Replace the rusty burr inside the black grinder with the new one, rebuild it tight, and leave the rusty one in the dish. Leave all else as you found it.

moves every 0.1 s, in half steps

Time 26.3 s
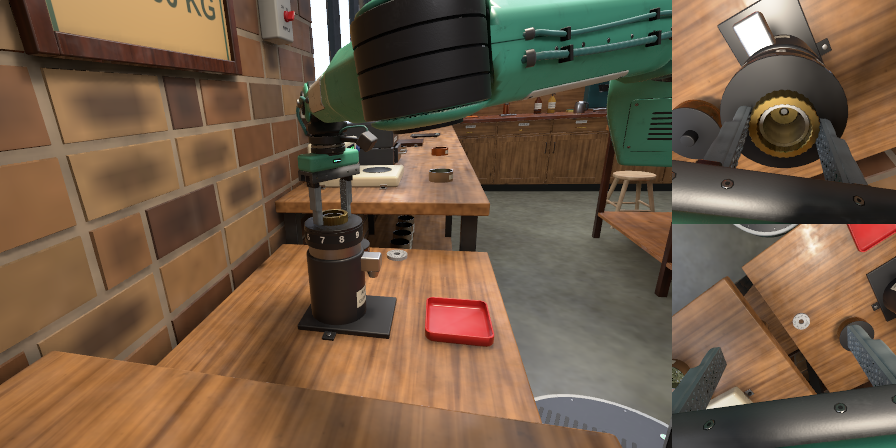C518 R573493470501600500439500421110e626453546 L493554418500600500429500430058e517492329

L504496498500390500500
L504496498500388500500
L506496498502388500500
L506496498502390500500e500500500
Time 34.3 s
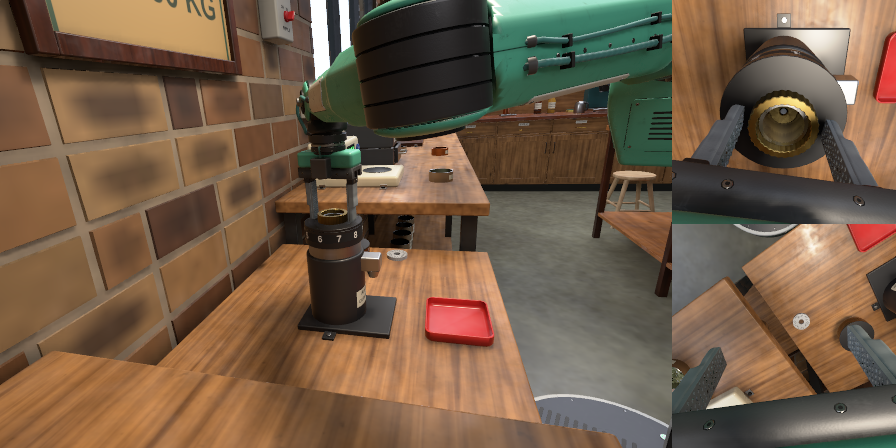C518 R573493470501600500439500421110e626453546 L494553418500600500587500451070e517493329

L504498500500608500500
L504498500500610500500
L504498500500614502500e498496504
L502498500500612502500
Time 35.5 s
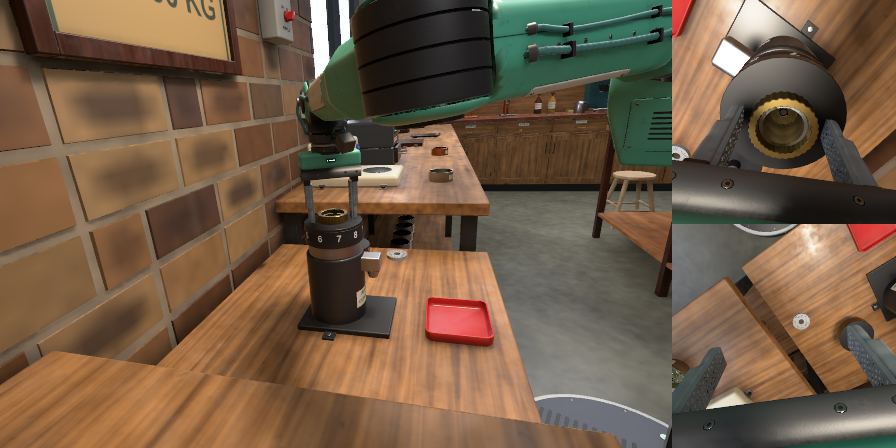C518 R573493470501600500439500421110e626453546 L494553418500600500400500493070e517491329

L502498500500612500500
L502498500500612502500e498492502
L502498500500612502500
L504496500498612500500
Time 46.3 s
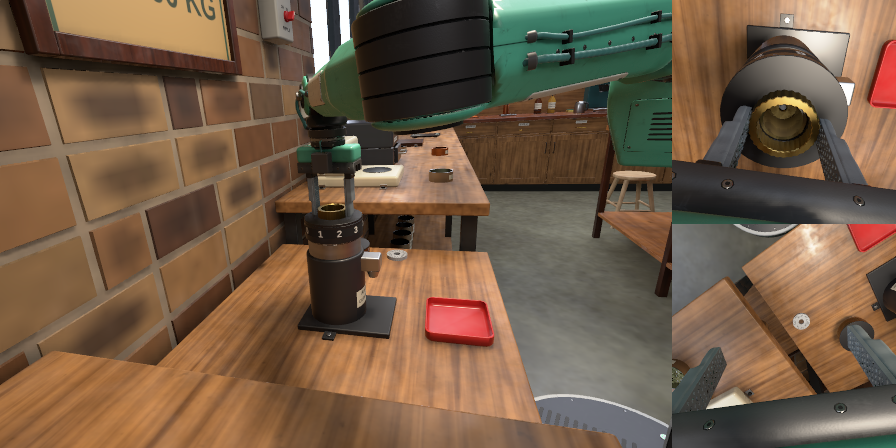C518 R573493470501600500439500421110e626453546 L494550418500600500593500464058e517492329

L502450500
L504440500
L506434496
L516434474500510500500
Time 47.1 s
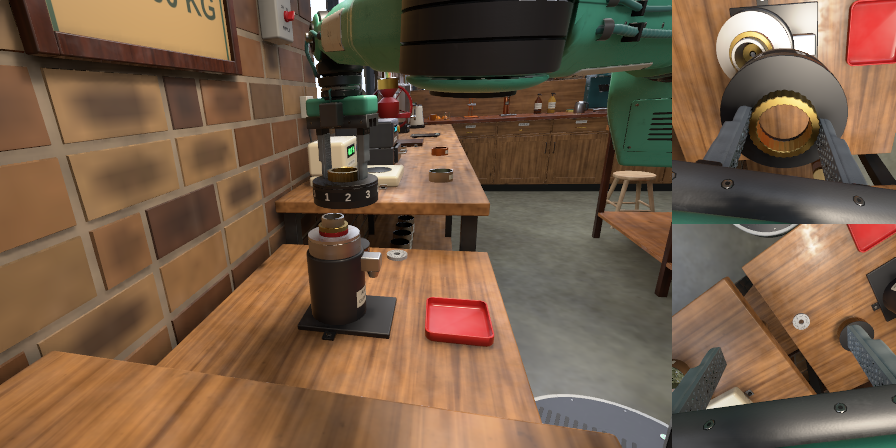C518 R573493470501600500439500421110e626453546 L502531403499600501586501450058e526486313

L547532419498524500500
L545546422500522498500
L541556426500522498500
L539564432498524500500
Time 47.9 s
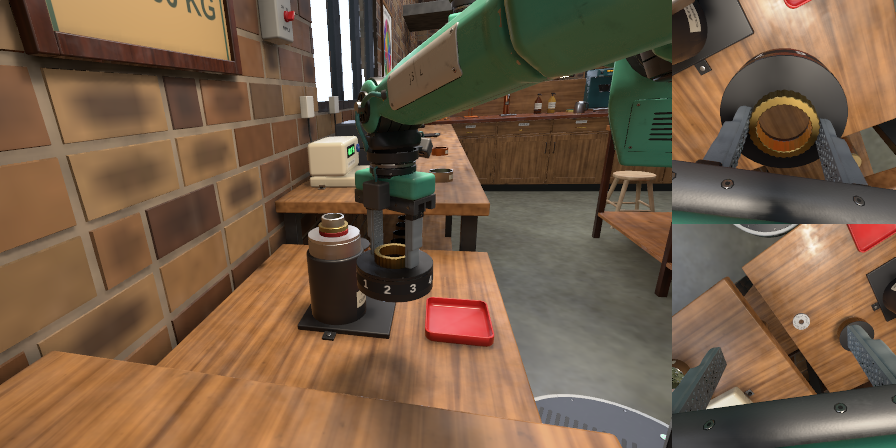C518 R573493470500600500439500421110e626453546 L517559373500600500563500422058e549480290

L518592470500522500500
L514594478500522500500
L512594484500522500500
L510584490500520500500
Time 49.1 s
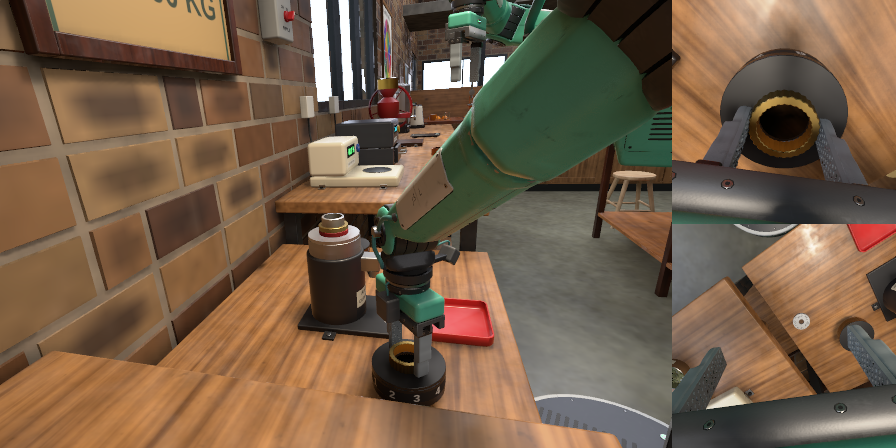C518 R573493470500600500439500421110e626453546 L520596367500600499541499409058e542487295

L504500500502500500514
hold
L502500500
hold
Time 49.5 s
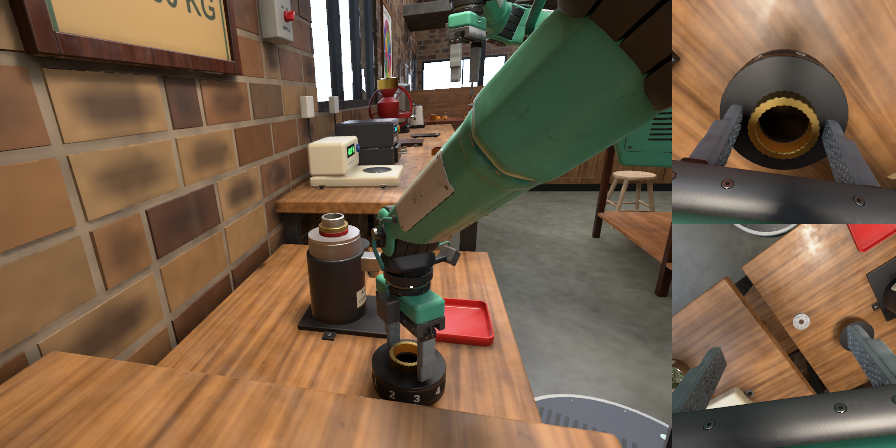C518 R573493470501600500439500421110e626453546 L521597367500600500541500409072e542487295

L502494500
L502488500
L502478500
L504466500
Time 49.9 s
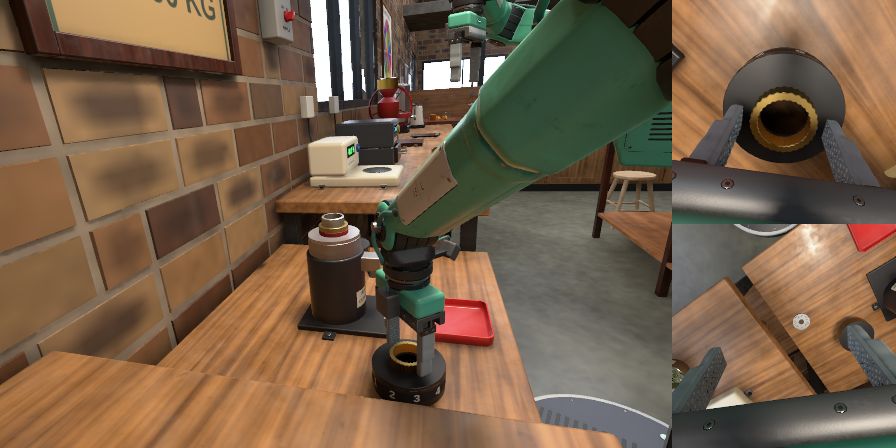C518 R573493470501600500439500421110e626453546 L521594367500600500541500409072e543486294

L502450504500510500500
L498434508498530502500
L492422518498548502500
L486416530500558500500
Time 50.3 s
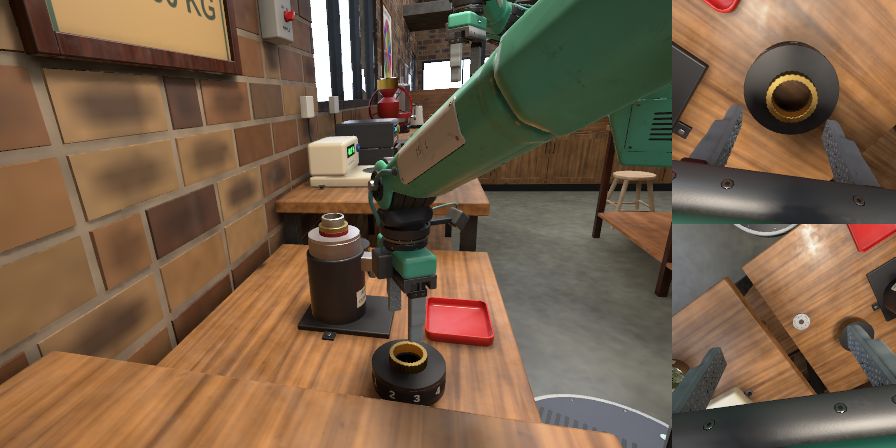C518 R573493470500600500439500421110e626453546 L519579370499600500515500401072e546483292

L480414540500562500500
L475420550500562500500
L471426558500562500500
L469432564500562500500
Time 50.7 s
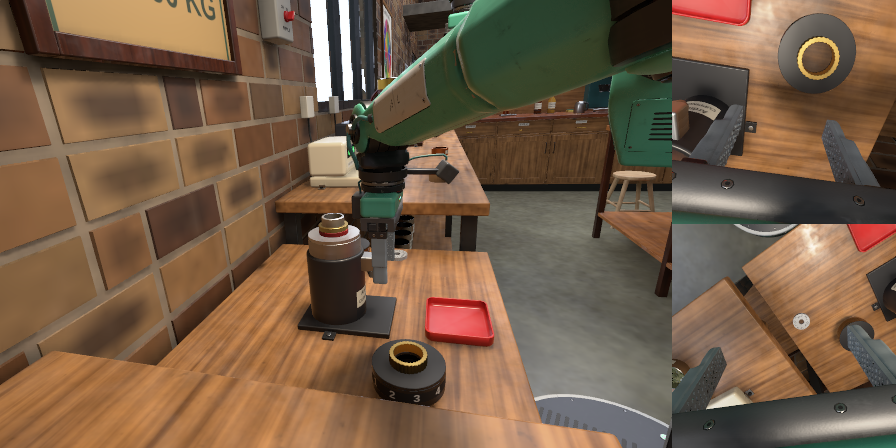C518 R573493470501600500439500421110e626453546 L513561381500600500467500406072e543484295

L467436568498562500500
L465440570498562500500
L463446576500562500500
L463452578500562502500e443516567
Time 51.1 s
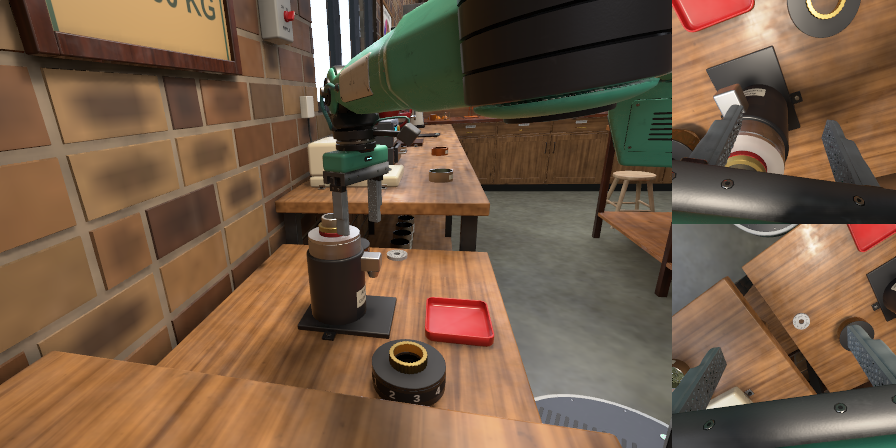C518 R573493470501600500439500421110e626453546 L505549397501600500427500432072e531490307

L461460578500562502500e443510577
L461468582500560500500
L465490576500558500500
L469518562500556502500
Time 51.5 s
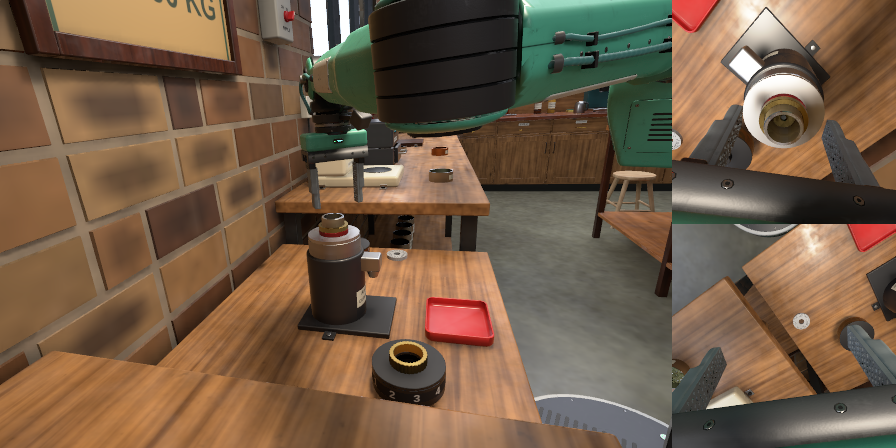C518 R573493470500600500439500421110e626453546 L496545414500600499404500471072e520493324

L480538540500540502500
L494544516502518502500
L502538502
L504524498
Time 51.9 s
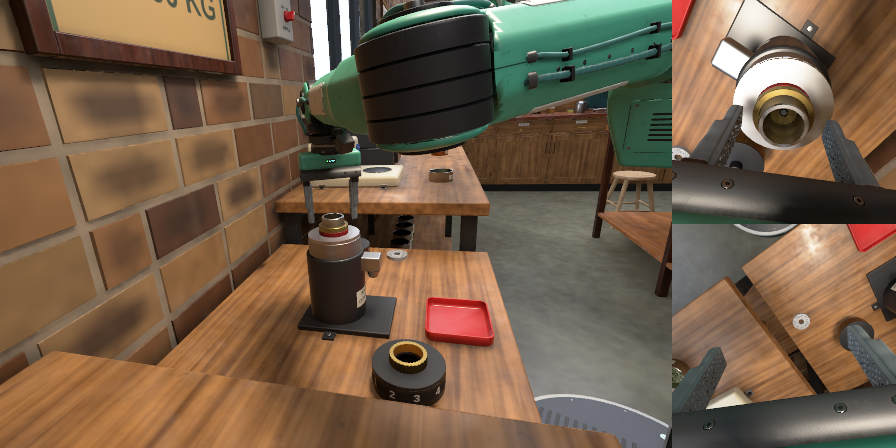C518 R573493470500600500439500421110e626453545 L494554418500600500401500485072e518496329

L504510500
L504502502
hold
hold
hold
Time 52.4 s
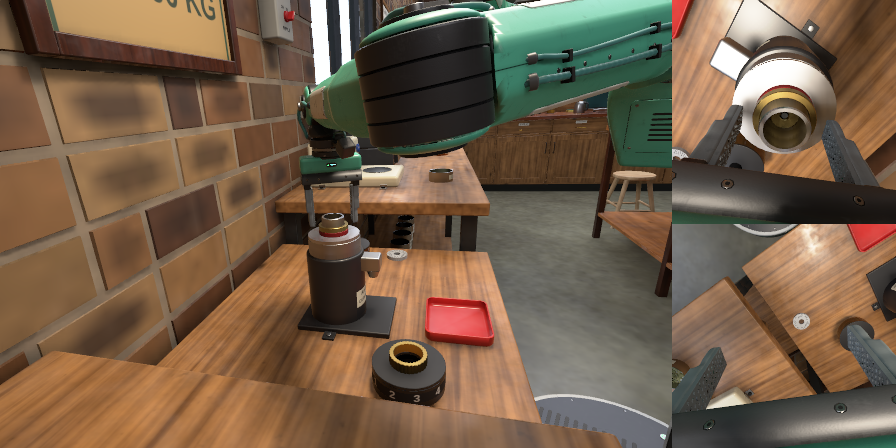C518 R573493470501600500439500421110e626453546 L494555418500600500401500484072e518497329

L502498500500500500460
L502498500500500500460
L504498500500500500460
L504496500500500500460
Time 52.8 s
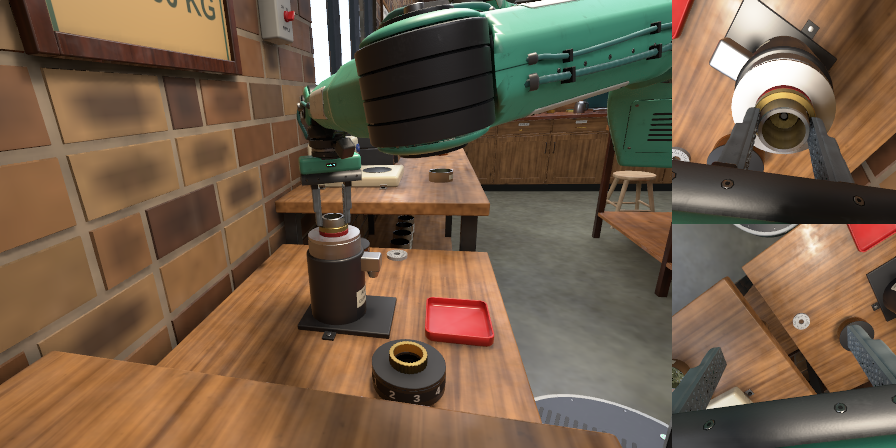C518 R573493470501600500439500421110e626453546 L494555418500600500401500484044e518497329

L504496500500500500490
L502496500500500500490
L502492502500500500490
L504482502
L504464500
L502442500
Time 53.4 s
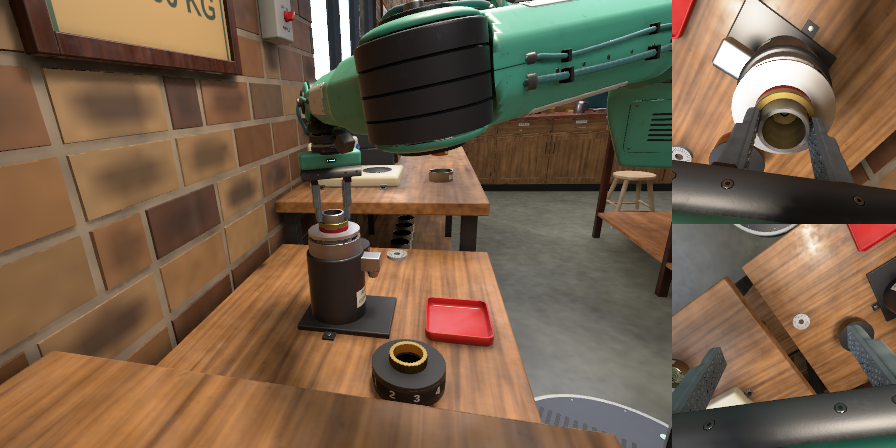C518 R573493470501600500439500421110e626453546 L494552418500600500401500484044e518496329

L500430484500506500500
L494434454498516500500
L489454426498524500500e527470444
L487480408500526500500
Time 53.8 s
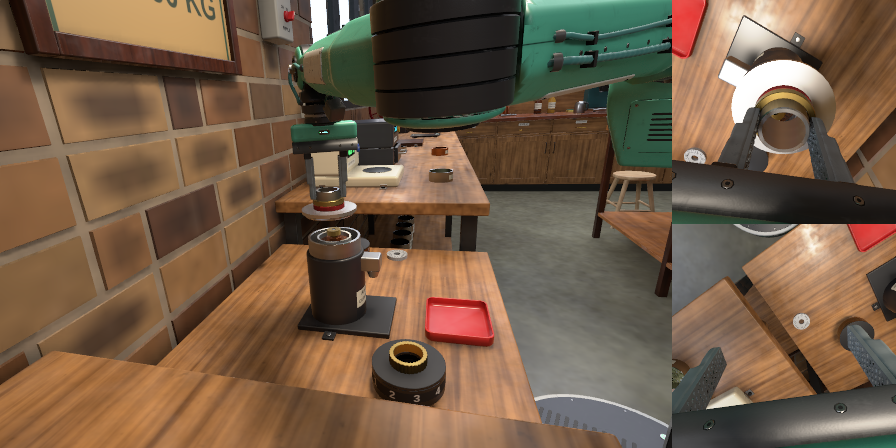C518 R573493470501600500439500421110e626453546 L492540409500600500400500495044e521491321

L485506402500526502500
L485524408500526502500
L487540414500526500500
L489554422498526500500
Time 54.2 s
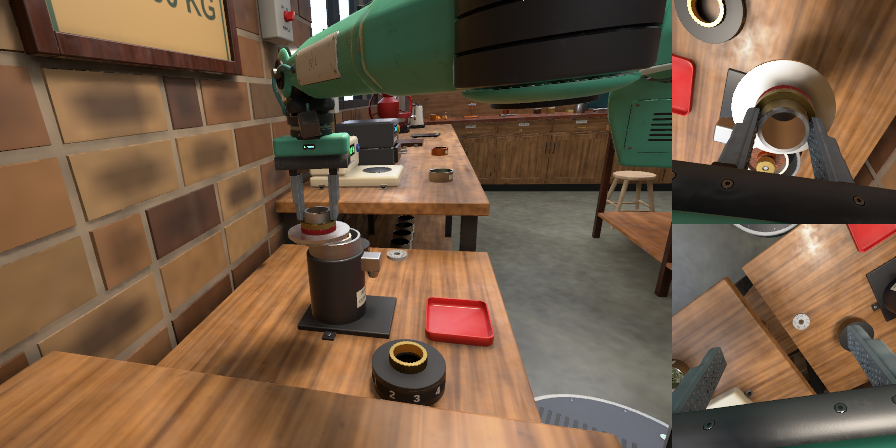C518 R573493470501600500439500421110e626453546 L488545388500600500401500516044e531488306

L491566432498526500500
L493578442500526500500
L494582454500526500500
L496586462500526500500
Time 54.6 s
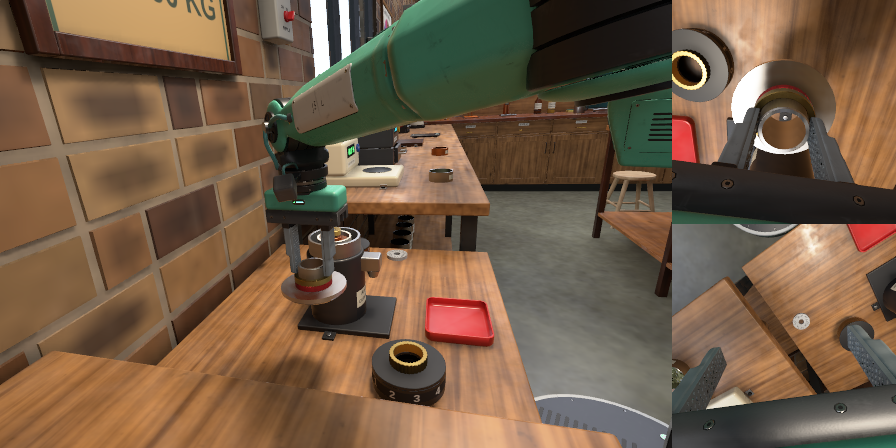C518 R573493470501600500439500421110e626453546 L486563375500600500406500535044e537488300

L498590472500526502500
L500594480500524502500
L502590488500524500500
L502578494500522500500
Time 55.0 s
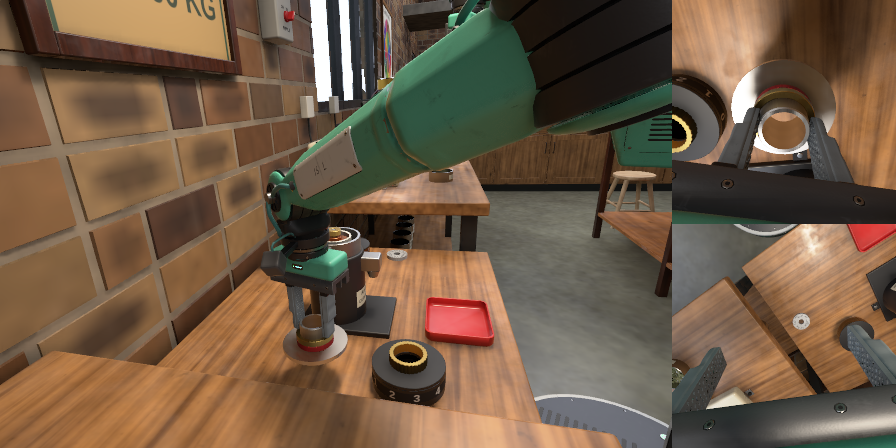C518 R573493470500600500439500421110e626453546 L485585370500600500415500553044e535491302

L502562498500516500500
L504548500e484514520
L504530502
L502514502
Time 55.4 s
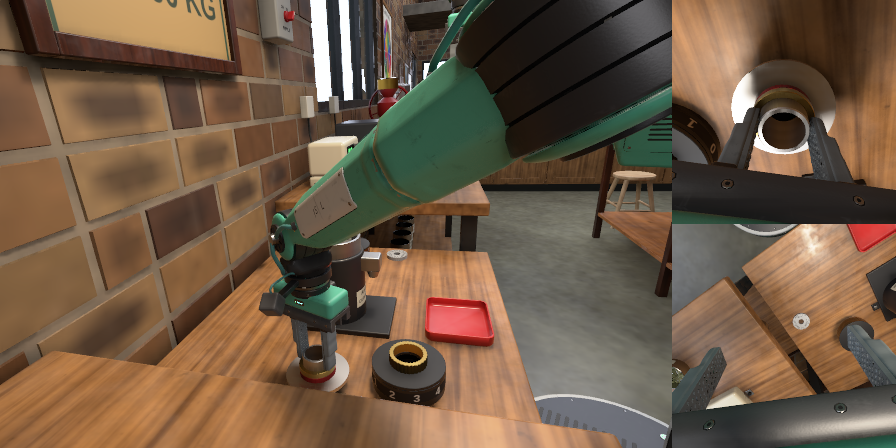C518 R573493470501600500439500421110e626453546 L485597369500600500419500559044e533495305

L504506500
hold
hold
hold
L502500500500500500511
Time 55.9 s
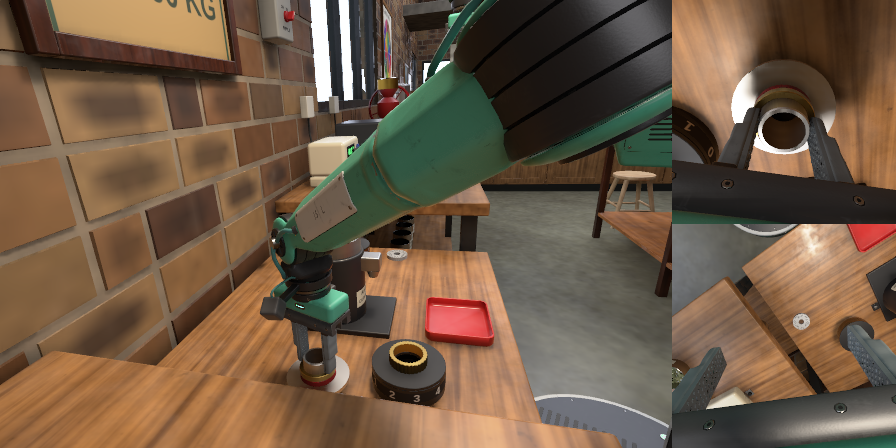C518 R573493470501600500439500421110e626453546 L485598369500600500419500559044e533495306

hold
hold
hold
L504496500
L504490500
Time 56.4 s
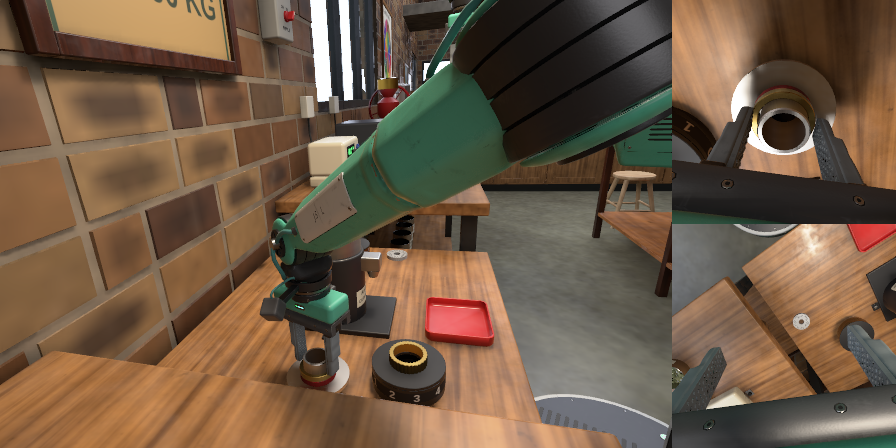C518 R573493470501600500439500421110e626453546 L485598369500600500419500559055e533495306

L502476500
L502462500
L502446502500514502500
L502428506500536502500
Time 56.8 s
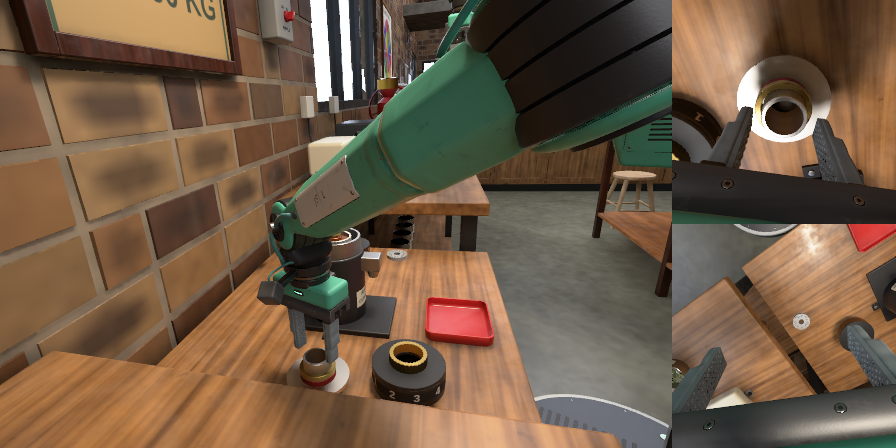C518 R573493470501600500439500421110e626453546 L485590369500600500422500562055e534493303

L504414514498556500500
L506404526498566500500
L510404542500570500500
L513410554500572500500
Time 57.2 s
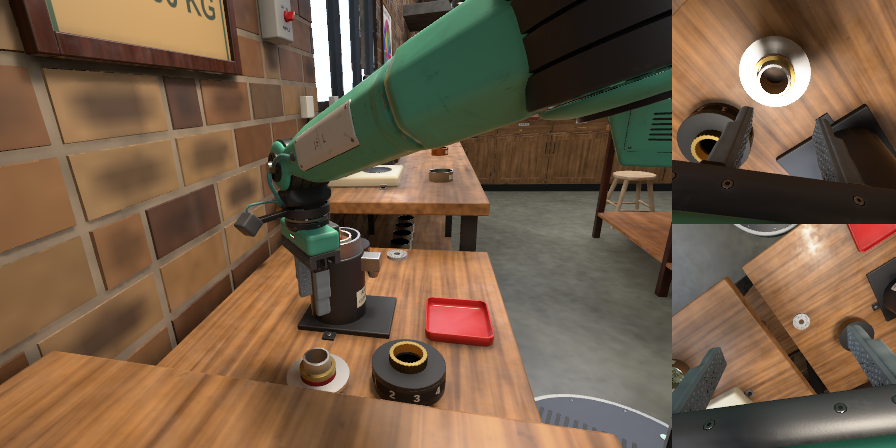C518 R573493470501600500439500421110e626453546 L486571375500600500459500591055e535489302

L515416564500572500500
L515426574500572500500
L517436584500572500500
L519446590498572500500e453510560
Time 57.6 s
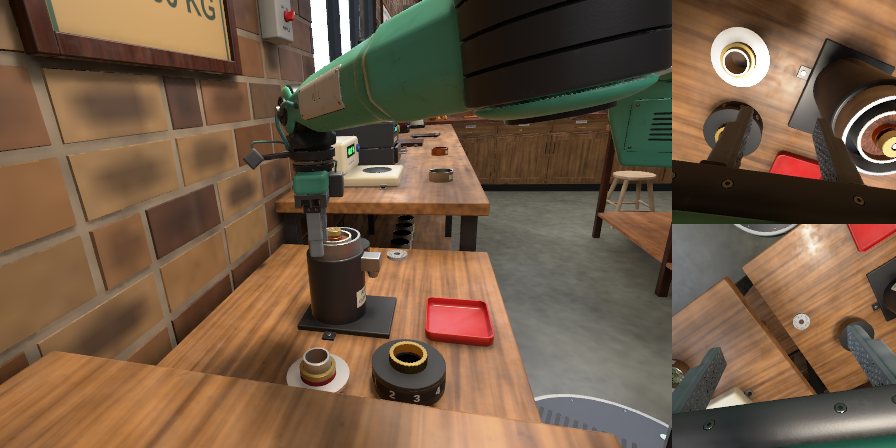C518 R573493470501600500439500421110e626453546 L489554391500600500514500599055e530490309

L521460596500572500500e451508567
L521476600500570500500e451512575
L519502590500568500500e457516574
L515532570500562500500
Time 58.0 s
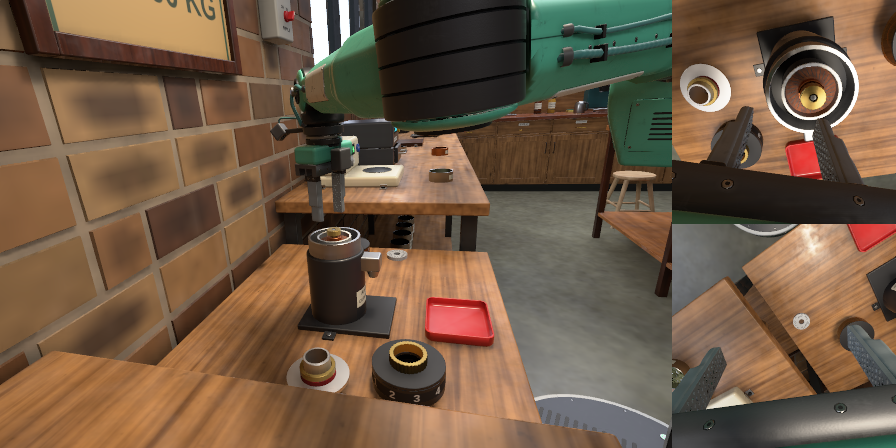C518 R573493470501600500439500421110e626453546 L493550412500600500564500577055e520493324

L512546542500544500500
L508546518500520500500
L504536504
L504522500502500500500
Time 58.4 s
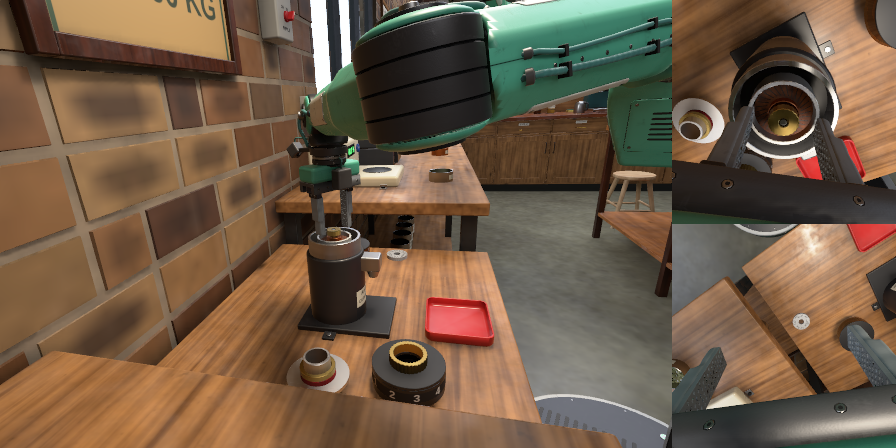C518 R573493470501600500439500421110e626453545 L494560418500600499578500563055e518497330

L502510500
hold
L502498500
hold
hold
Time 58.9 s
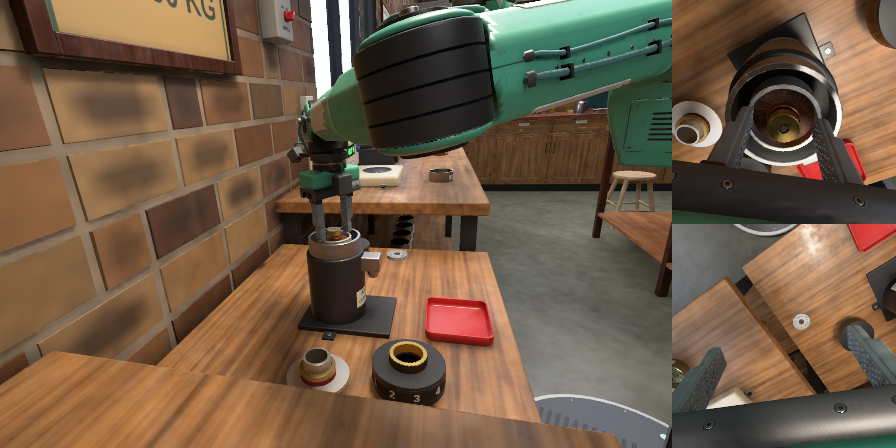C518 R573493470501600500439500421110e626453546 L494561418500600500578500563055e518497329

L502498500500500500460
L502498500500500500460
L504498500500500502460
L504496500500500502473
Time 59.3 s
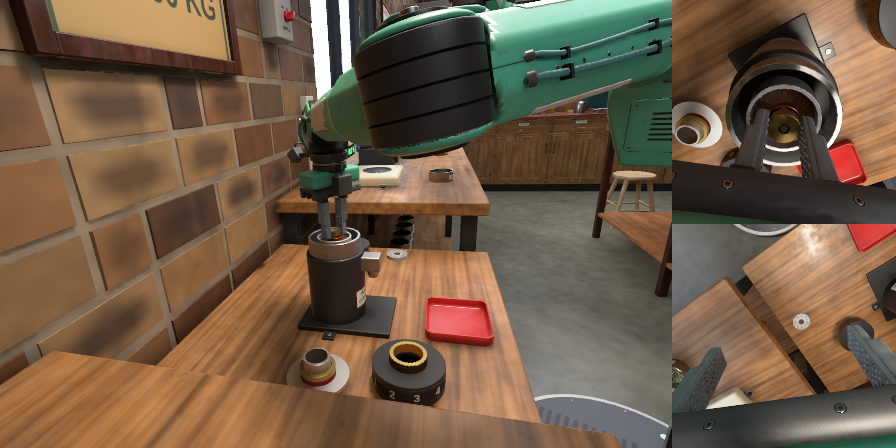C518 R573493470501600500439500421110e626453546 L494561418500600500578500563027e518497329

hold
hold
L504496500500474500500
L504496500500430500500
L504496500500400500500
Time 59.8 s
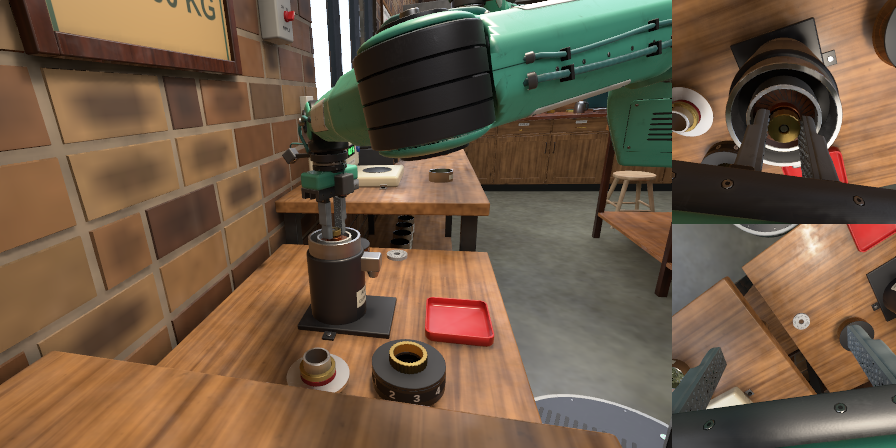C518 R573493470501600500439500421110e626453546 L494561418500600500560500580027e518498329

L504496500500390500500e498502506
L504496500500388500500
L504496500500390498500
L504496500500390498500
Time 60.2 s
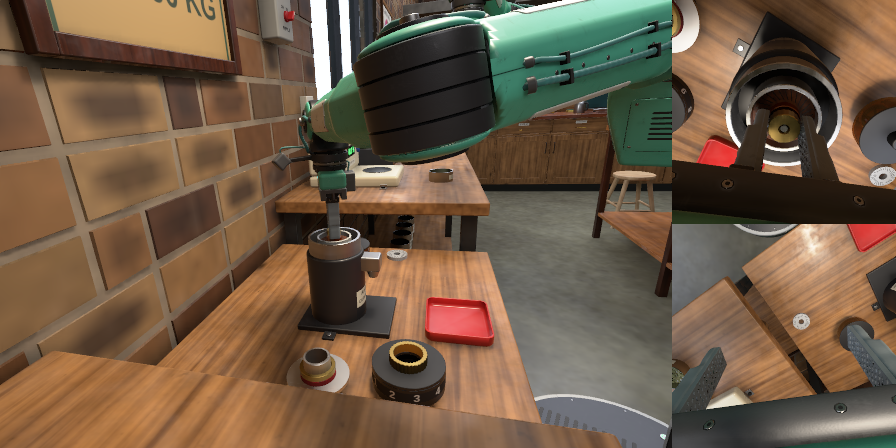C518 R573493470501600500439500421110e626453546 L494561418500600500480500598027e518499329

L504496500500390500500
L504496500500390500500e498502504
L504496500500390500500
L504496498500390500500
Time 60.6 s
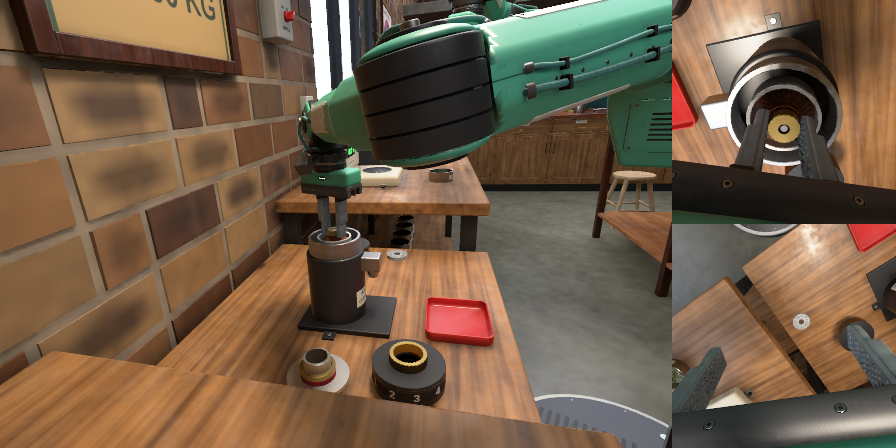C518 R573493470501600500439500421110e626453546 L494561418500600500414500550027e518500329

L504496498500390500500
L504496498500390500500e500504502
L504496498500390500500
L504496498500388500500
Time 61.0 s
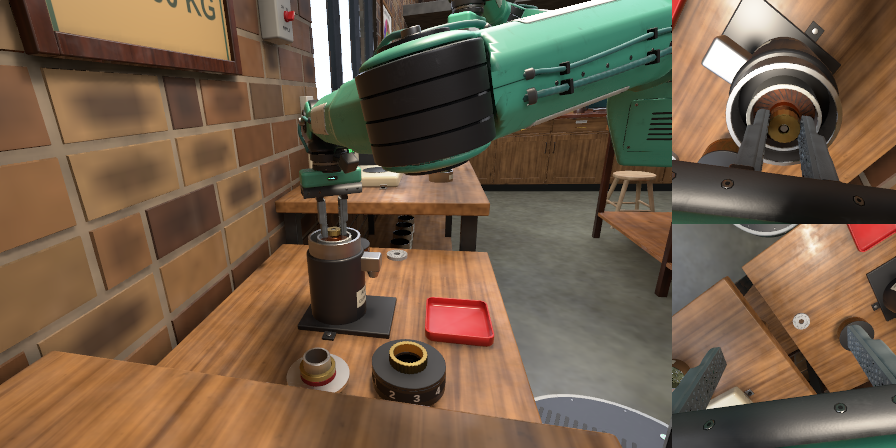C518 R573493470501600500439500421110e626453546 L494561418500600500405500469027e518501329

L504496498500390500500e500506502
L504496500500390500500
L504496500500390500500
L504496500502390500500e500502500
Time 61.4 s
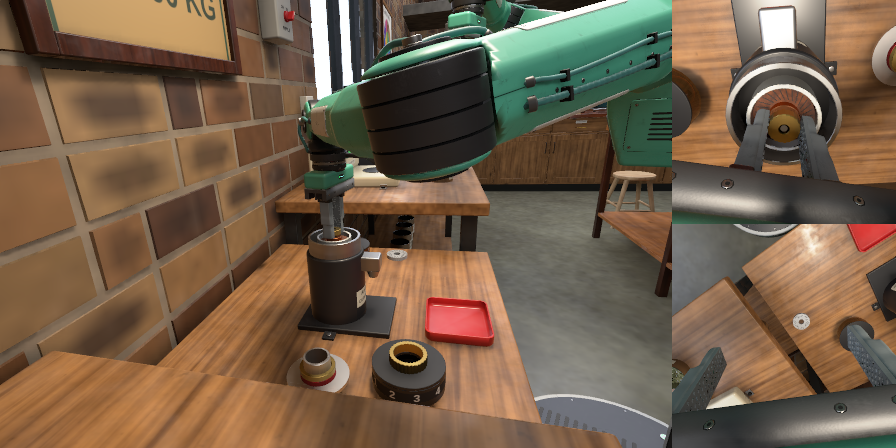C518 R573493470501600500439500421110e626453546 L494561418500600499461499408027e519502329

L504496500502390500500
L504496498500388500500
L504496500502390500500
L504496500502390500500
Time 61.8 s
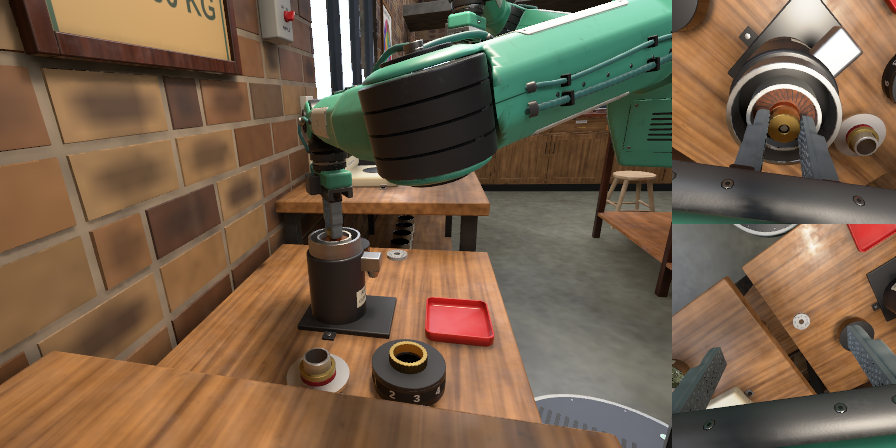C518 R573493470501600500439500421110e626453546 L494561418500600499543500410027e519503329

L504496500502392500500e500504502
L504496500500390500500
L504496500500390500500
L504496500500416500500
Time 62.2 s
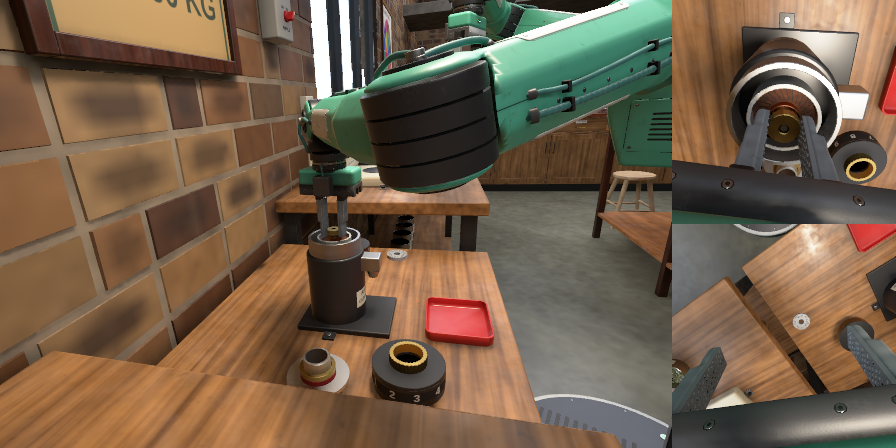C518 R573493470501600500439500421110e626453546 L494561418500600500596500472027e519505329

L504498500500460500500
hold
hold
L504498500500500500511
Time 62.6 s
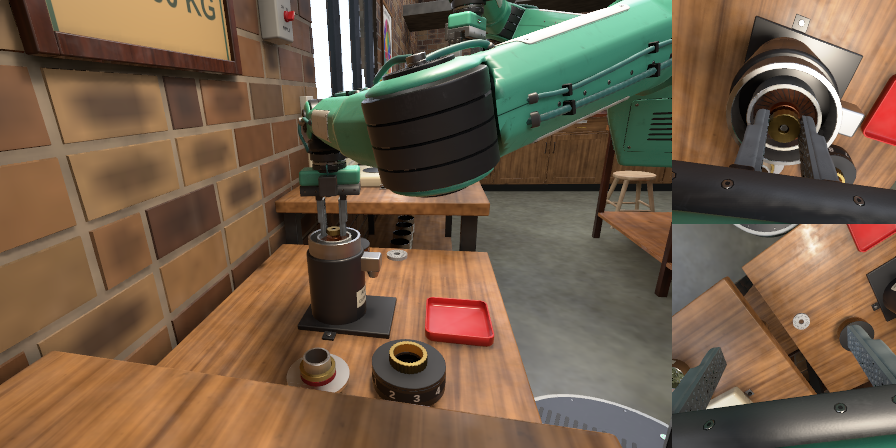C518 R573493470501600500439500421110e626453546 L494561418500600500599500489027e519505329

hold
hold
hold
L502496500500508500500
